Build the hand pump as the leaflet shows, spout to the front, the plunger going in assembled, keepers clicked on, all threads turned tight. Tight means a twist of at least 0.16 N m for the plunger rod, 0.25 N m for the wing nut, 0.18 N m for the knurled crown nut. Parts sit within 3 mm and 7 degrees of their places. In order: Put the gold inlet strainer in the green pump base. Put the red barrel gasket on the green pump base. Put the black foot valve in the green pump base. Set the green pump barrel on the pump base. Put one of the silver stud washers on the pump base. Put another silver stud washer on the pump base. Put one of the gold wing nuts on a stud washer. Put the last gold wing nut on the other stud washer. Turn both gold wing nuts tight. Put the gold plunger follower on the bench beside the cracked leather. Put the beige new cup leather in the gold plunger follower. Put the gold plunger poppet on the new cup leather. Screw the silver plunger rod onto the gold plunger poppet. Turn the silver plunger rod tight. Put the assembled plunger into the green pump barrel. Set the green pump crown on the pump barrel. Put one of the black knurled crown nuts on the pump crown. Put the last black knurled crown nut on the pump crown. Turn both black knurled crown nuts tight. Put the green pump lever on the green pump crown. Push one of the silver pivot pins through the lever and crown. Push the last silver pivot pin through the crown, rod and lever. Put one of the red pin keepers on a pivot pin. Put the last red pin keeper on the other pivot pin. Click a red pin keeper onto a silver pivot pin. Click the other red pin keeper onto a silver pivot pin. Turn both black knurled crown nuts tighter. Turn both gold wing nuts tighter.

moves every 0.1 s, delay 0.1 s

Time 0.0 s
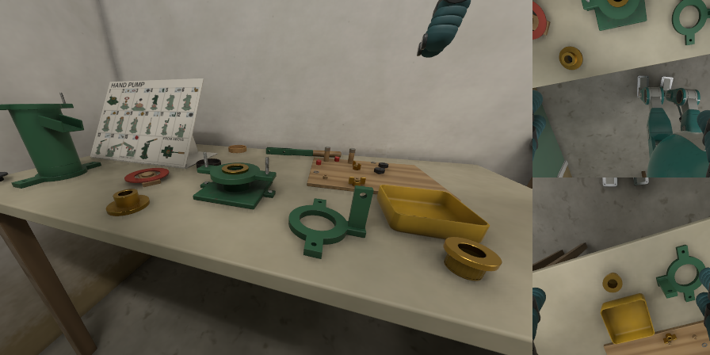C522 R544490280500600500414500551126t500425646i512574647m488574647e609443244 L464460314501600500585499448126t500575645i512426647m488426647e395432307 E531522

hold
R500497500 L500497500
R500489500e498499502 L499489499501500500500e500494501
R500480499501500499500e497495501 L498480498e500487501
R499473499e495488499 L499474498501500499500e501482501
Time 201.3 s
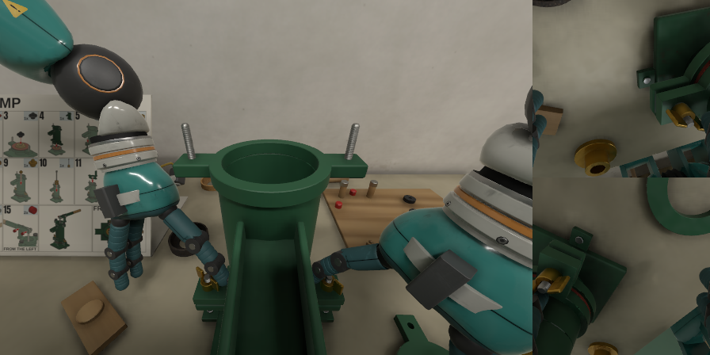C530 R524558271469595498548513413126t500426646i512574647m488574647e615498259 L468560289520594472595475483126t500578644i512426647m488426647e411450281 E500530

Rt500493497 Lt500498500
Rt500494497 Lt500498501
Lt500497501
Rt500495497
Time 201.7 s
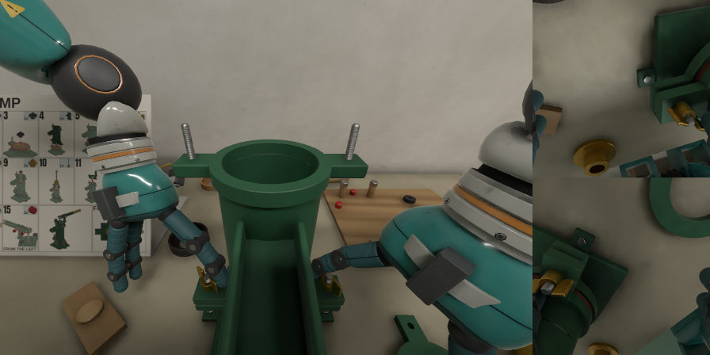C530 R524558271469595498549514414126t500425646i512574647m488574647e615498259 L468560289520594471595475483126t500578644i512426647m488426647e411450281 E500530

Lt500497502
R505500504 L497501496t500497502
R507500505 L495502494t500496502
R508501506 L493503493
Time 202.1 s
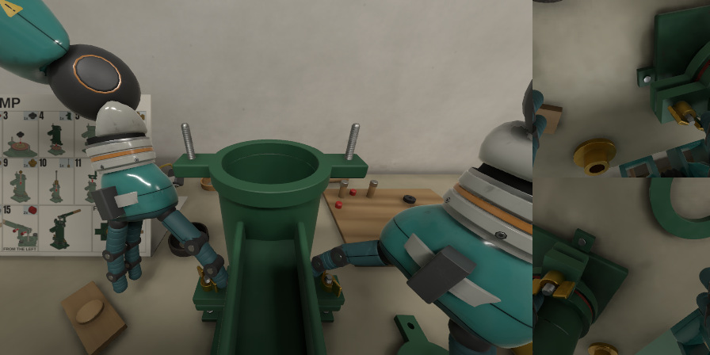C530 R524558271469595497549514414126t500424645i512574647m488574647e615498259 L468560289520594471595474483126t500578644i512426647m488426647e410450281 E500530

R509501506t500498499 L493504493t500494502
R509501506 L494504494t500493503
Rt500499500 L494503494t500491504
Rt500500501 Lt500489505
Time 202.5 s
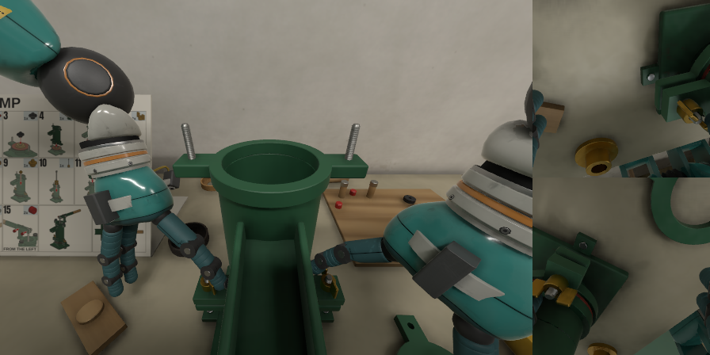C530 R526558272469595497550514414126t500423644i512574647m488574647e616497258 L467560288521594472595474484126t500581643i512426647m488426647e409450281 E500530

Rt500501501 Lt500488505
Lt500486506
R508502504t500502500 L495503494t500486506
R510503504 L492505493t500485506
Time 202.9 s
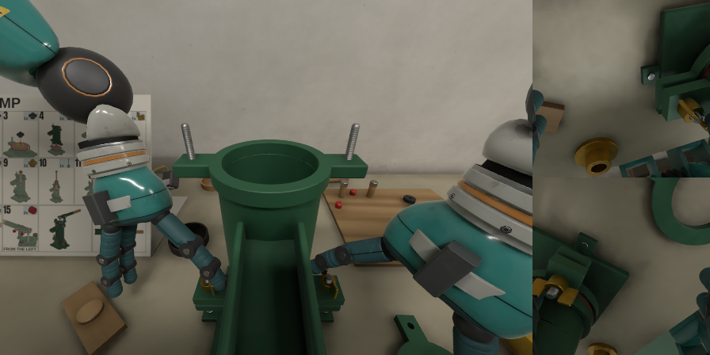C530 R526558272469595497550514415126t500423645i512574647m488574647e617497258 L467560288521594472595474484126t500580643i512426647m488426647e409450280 E500530

R512504503 L490506492t500484506
R513505503t500502501 L489506491t500482507
R513505504t500504502 L490506491t500480507
Lt500478508
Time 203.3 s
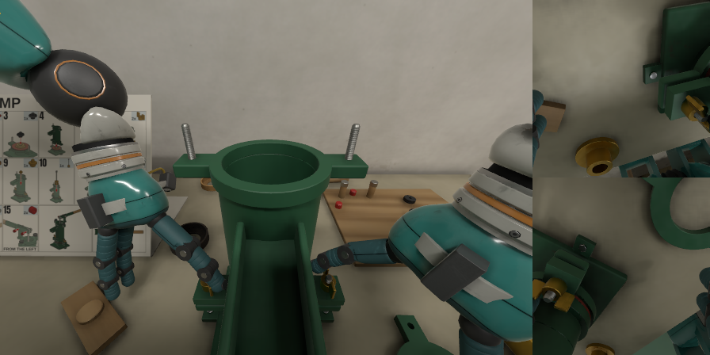C530 R527559272468595497551515416126t500420643i512574647m488574647e618497257 L466561287522593472595473485126t500582642i512426647m488426647e408451280 E500530

Rt500507503 L491506492t500477508
Rt500508504 Lt500475509
Rt500509504 Lt500474509
Rt500510504 Lt500472509
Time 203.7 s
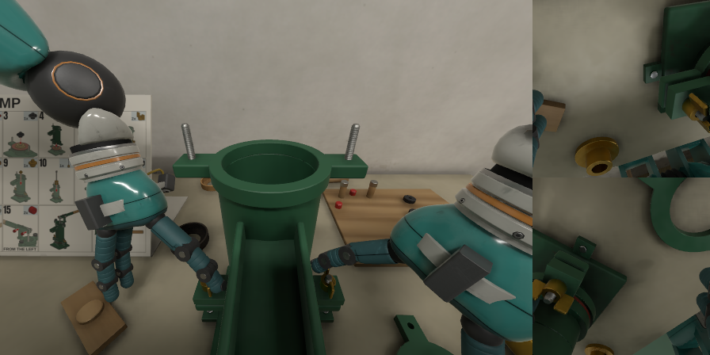C530 R527559272468595498552516416126t500421644i512574647m488574647e618497257 L466561287522593472595473485126t500582642i512426647m488426647e407451280 E500530

Rt500510504 Lt500471509
R505502502t500511504 L496503496t500470509
R498501501 L502500500t500470509e511497504
R494499500t500511504 L505499503t500471508
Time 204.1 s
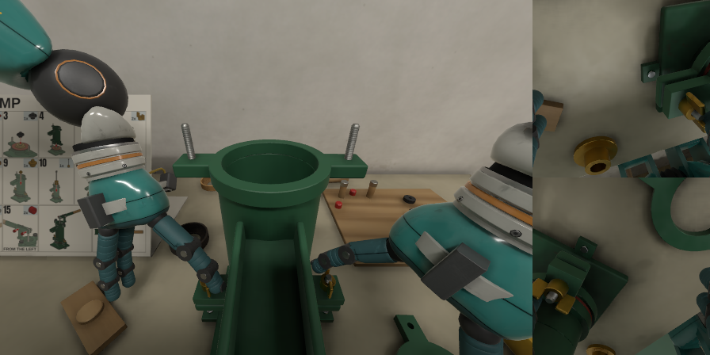C530 R526558272469595499550515415126t500425645i512574647m488574647e617497258 L467560287522593471595473484126t500573646i512426647m488426647e409450281 E500530

R492499498 L505499504
R494500498 L501500503t500483504
R499501500t500502501 L496502502t500489503
R504501502t500500501 L493503499t500493502
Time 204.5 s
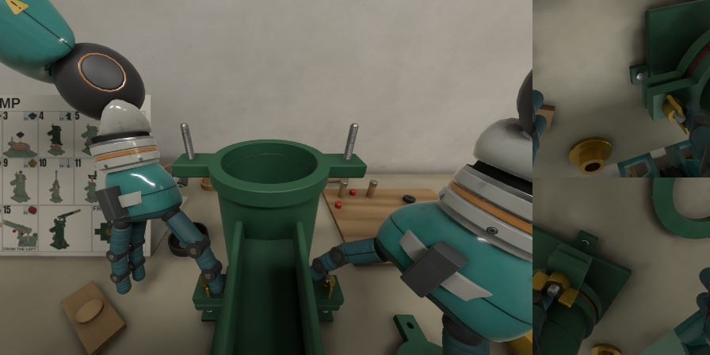C530 R524558272469595498547514413125t500432648i512574647m488574647e615499260 L470559288520593471595474482119t500562650i512426647m488426647e411450282 E500530

R506501504t500499500 L491503496t500495502
R505501504t500499500 L492503495t500496501
Lt500497501
Rt500499499 L494502496t500497501
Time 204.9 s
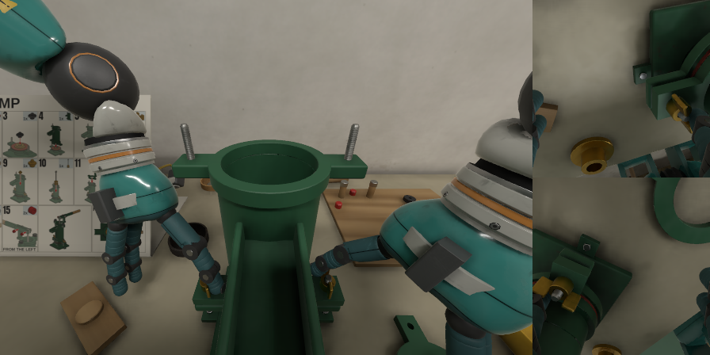C530 R525558273469595498548514413126t500429647i512574647m488574647e616498259 L468559288521594472595474483125t500568648i512426647m488426647e411449281 E500530

R503501501t500499499 Lt500498501
Rt500498499 Lt500498500
R505501502 L494502495t500498500
R508501502 L492501493t500499500
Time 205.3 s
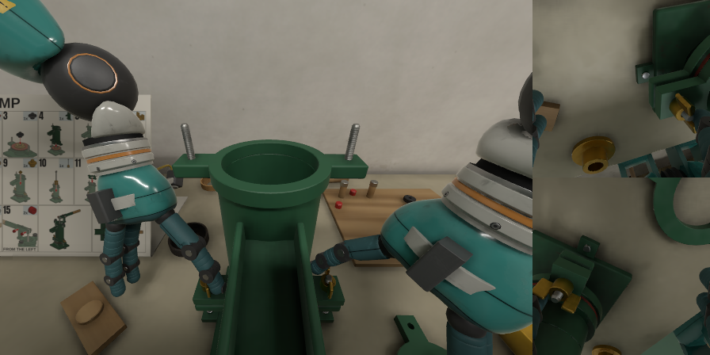C530 R526558273469595498548514413126t500426646i512574647m488574647e616498258 L468560287520594471595474483126t500572647i512426647m488426647e410449281 E500530

R510501502 L490501493t500498500
R512501501 L488501494t500496501
R511501501 L489502494
Lt500490504
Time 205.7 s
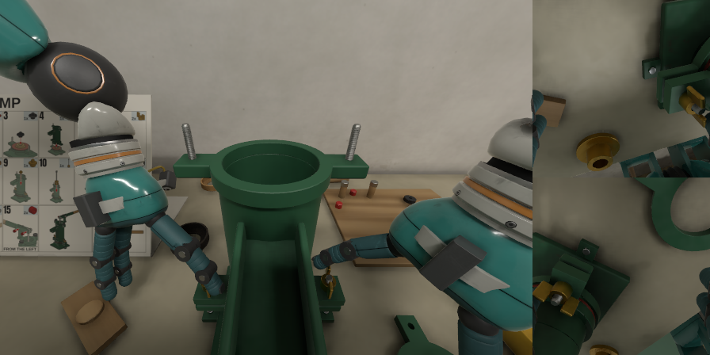C530 R528558273469595498550514414126t500421644i512574647m488574647e618497257 L466560286520594472595474484126t500581643i512426647m488426647e409449280 E500530

L494501496t500487506
Rt500507503 Lt500485506
R507502501t500508503 Lt500484507
Lt500483507
